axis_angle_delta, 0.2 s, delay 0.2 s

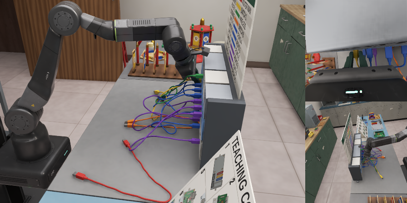R 729 169 142, 41 43 -80, -1 -88 -48, 16. Base. Camera 699 -854 591, -13 87 -48, 99 14 0

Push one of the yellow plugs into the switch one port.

position: -0.1 0.0 0.0; rotation: 0.85 0.52 0.00 0.5; gripper: 3.1
base: 0.0 0.0 0.0
